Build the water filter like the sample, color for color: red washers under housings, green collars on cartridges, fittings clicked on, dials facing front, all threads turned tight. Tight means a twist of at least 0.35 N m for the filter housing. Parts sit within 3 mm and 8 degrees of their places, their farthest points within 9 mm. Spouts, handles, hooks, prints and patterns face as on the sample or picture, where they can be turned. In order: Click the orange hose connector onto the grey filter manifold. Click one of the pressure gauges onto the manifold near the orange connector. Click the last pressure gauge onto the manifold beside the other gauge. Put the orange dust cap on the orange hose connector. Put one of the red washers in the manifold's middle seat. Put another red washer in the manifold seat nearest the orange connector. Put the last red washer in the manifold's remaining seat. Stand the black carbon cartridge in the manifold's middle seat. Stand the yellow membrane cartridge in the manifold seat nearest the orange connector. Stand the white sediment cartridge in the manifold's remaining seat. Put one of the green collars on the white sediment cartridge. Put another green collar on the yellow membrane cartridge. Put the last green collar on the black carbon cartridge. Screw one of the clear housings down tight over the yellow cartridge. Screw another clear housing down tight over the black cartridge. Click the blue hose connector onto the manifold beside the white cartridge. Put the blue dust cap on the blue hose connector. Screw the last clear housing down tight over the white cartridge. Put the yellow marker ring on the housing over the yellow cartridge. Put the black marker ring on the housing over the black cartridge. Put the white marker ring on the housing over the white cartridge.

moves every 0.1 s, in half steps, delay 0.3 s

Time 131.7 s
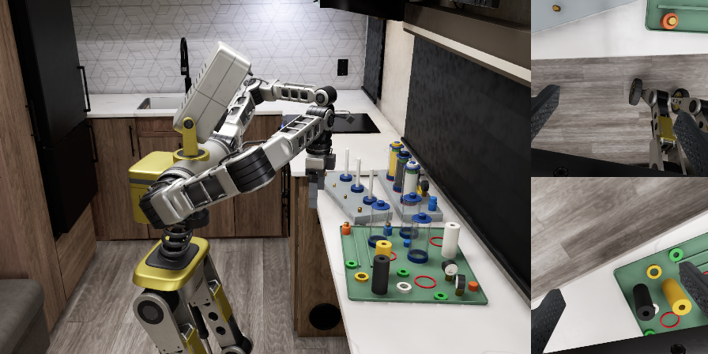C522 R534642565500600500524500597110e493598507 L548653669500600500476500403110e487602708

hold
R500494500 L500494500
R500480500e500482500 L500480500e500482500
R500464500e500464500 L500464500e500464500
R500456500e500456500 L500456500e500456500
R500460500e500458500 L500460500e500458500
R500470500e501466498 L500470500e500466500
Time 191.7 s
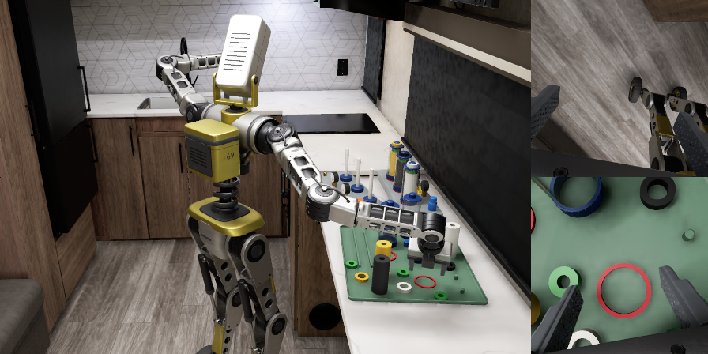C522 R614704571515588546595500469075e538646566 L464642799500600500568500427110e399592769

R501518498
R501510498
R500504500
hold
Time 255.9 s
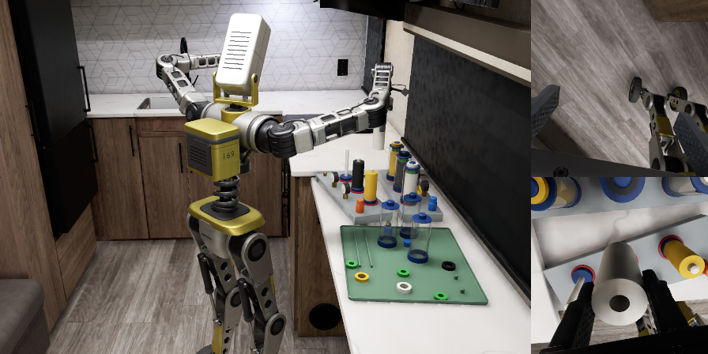C522 R601643723500600500520500402044e582608658 L464642799500600500568500427110e399591768

R437514558500482500500
R450512541501486498500
R467508526500490500500
R483504514
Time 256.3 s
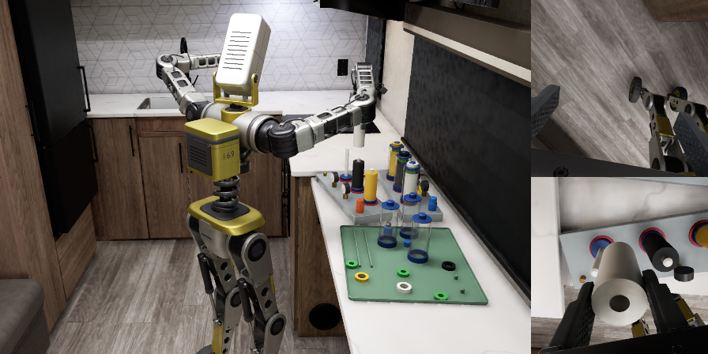C522 R586646739499600500536500407044e576608671 L464642799500600500569500427110e399591769

R494502505
hold
hold
hold
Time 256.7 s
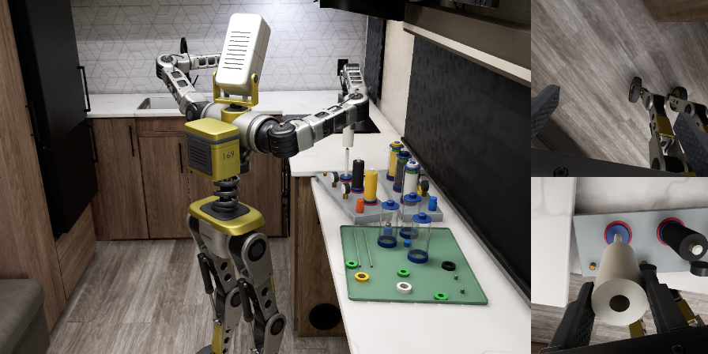C522 R579648744499600499542500409044e574609674 L464642799500600500568500427110e399591769

R500508500
R500518500
R500528500
R500536500
R500554500
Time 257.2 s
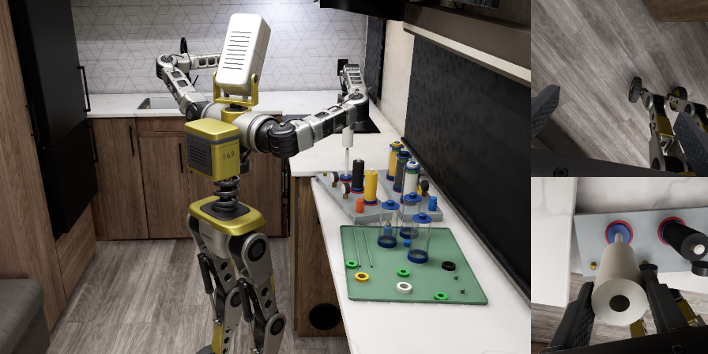C522 R579649744499600500542500409044e575610674 L464642799500600500568500427110e399591769

R500572500
R500582500
R500582500
R500574500
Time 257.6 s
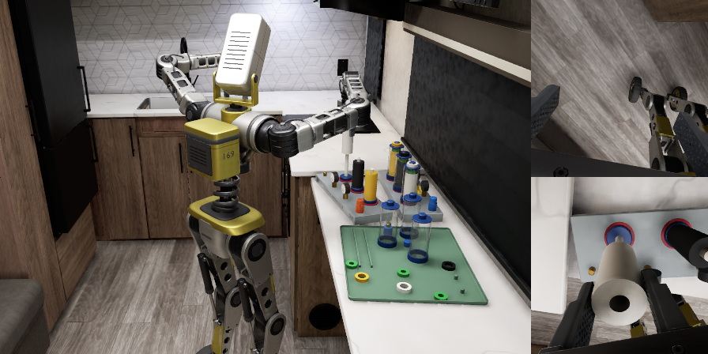C522 R579659744499600500542500409044e576616673 L464642799500600500568500427110e399591769

R500558500
R501540498
R500524500
R500510500
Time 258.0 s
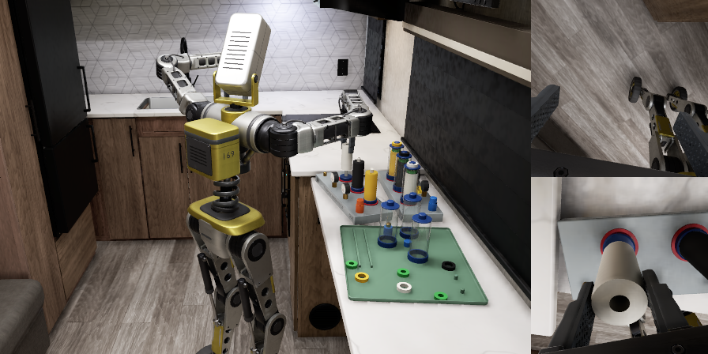C522 R579676744499600499542500409044e577624672 L464642799500600500568500427110e399591769

hold
hold
R500500500500498500511
hold
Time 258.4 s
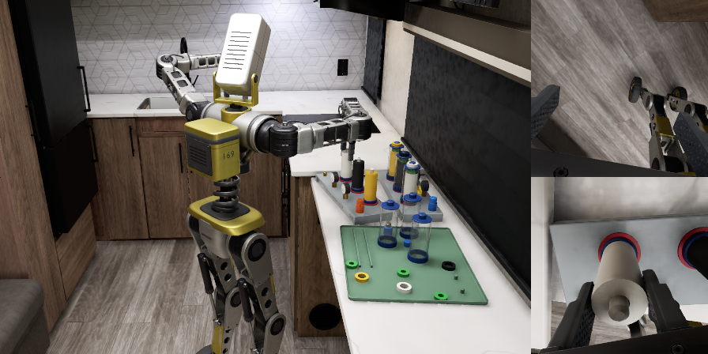C522 R579680744499600500542500409044e577625672 L464642799500600500568500427110e399591769

hold
hold
R500492500
R500476500
R502452494500502500500
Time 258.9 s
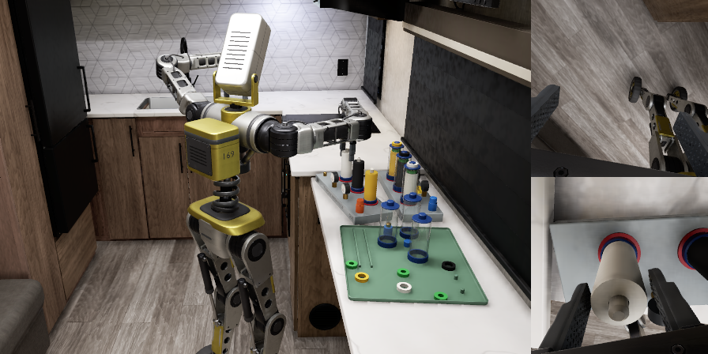C522 R579680744499600500543500409055e577625672 L464642799500600500568500427110e399591769

R502432488
R503434468500506500500
R508454440500510500500
R511476414500514500500
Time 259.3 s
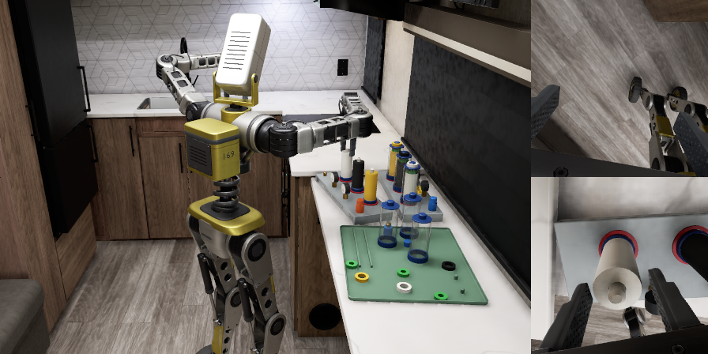C522 R580671743499600500542500409055e578621671 L464642799500600500568500427110e399591769

R513492400500516500500
R513498393499518502500
R514500391499518502500e521496394
R514502389500518500500
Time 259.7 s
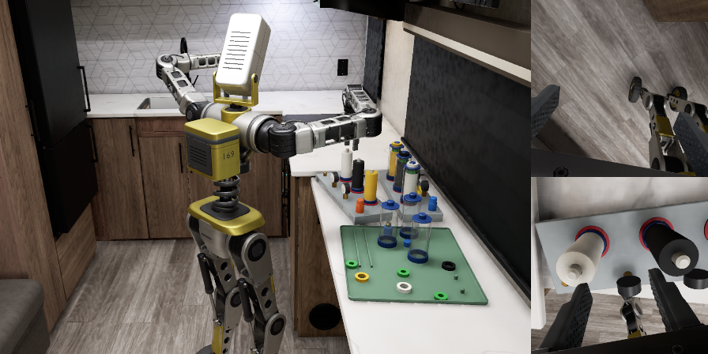C522 R582664726500600500533500406055e585618655 L464642799500600500568500427110e399591769

R514502389500518500500
R512502389498518501500
R514500391498518501500
R514500391498518501500
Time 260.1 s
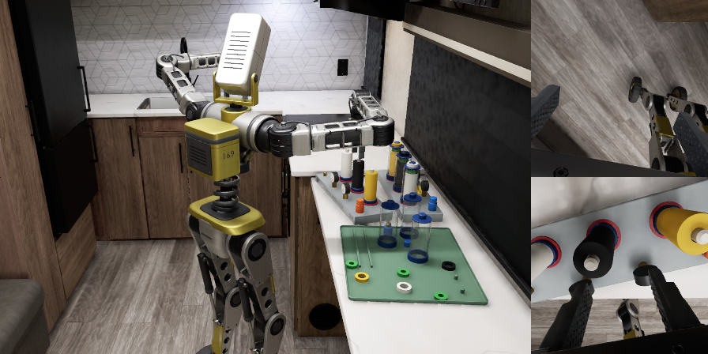C522 R585664703500600501520501402055e588618631 L464642799500600500569500427110e399590769

R514502391500518500500
R514502391500518500500
R514504391498516499500
R514504391498516499500
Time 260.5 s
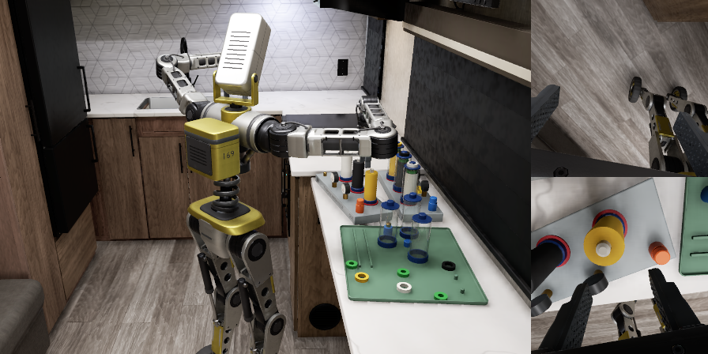C522 R588665679500600501506501400055e584620608 L464642799500600500568500427110e399590769

R514504391500518500500
R514506391499518502500
R514506391498518501500
R514506391498518499500
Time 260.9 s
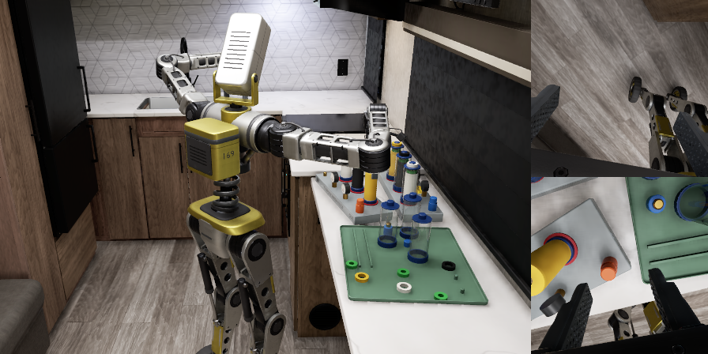C522 R591665656500600501493501400055e572622587 L464642799500600500569500427110e399590769

R514506391500518500500e425510442
R514506391500518500500e427514451 Le500502500
R515506392498518499500e429514458
R515508392498518499500e433510465
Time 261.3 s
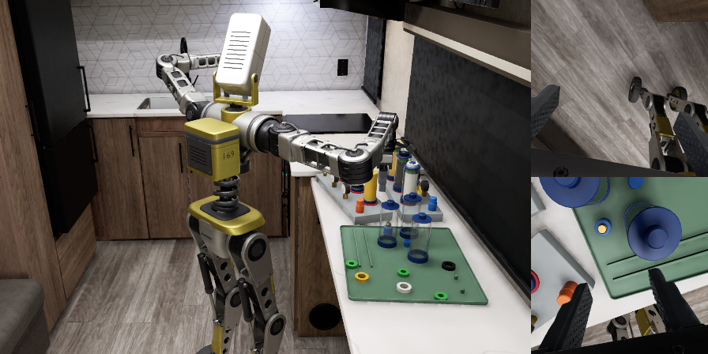C522 R594667632500600501480500402055e556624572 L464642799500600500569500427110e399591769

R513510393500518500500
R513514393500518500500
R513520393498516499500
R511538405498514499500e462506489
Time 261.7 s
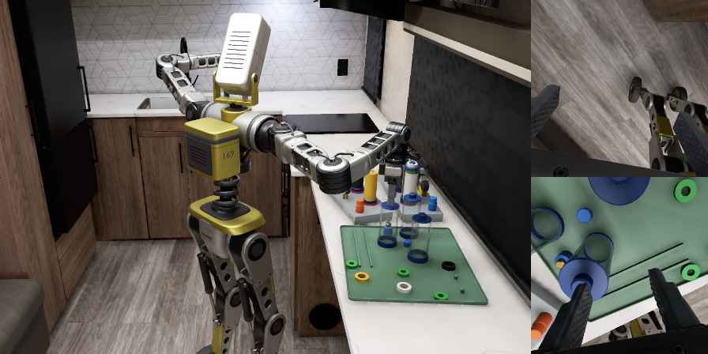C522 R597668609500600501467501406055e542626564 L464642799500600500569500427110e399590769

R510562424498512499500e469508491
R508582446500510500500e480510496
R506594460500508500500e490512499
R507596471
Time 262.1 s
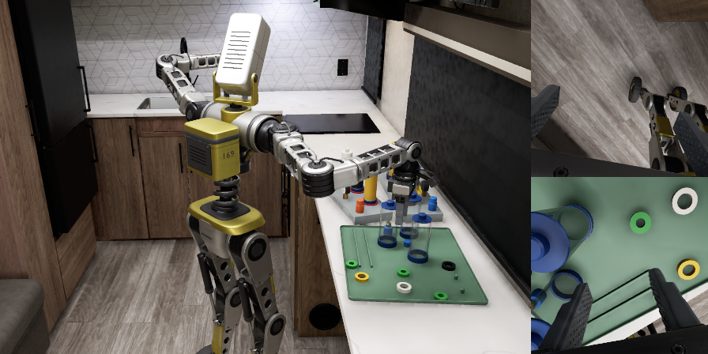C522 R599677589500600500457500410055e533627561 L464642799500600500569500427110e399591769

R503588476498504499500
R501566484
R502544488
R502522492501502498500
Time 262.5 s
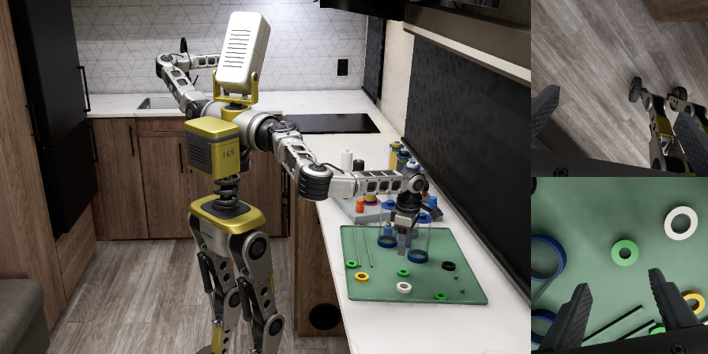C522 R600697582500600500453500412055e532629561 L464642799500600500568500427110e399590769

R501508498
hold
hold
hold
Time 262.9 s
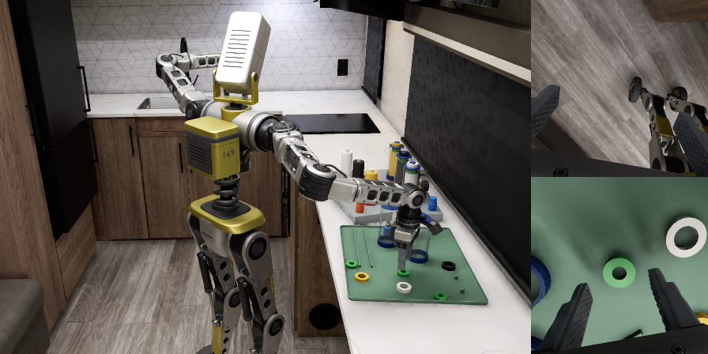C522 R600703580500600500452500412055e533629562 L464642799500600500568500427110e399590769

R500508500500500500490
R499518502
R501530502
R502536501
R500530500
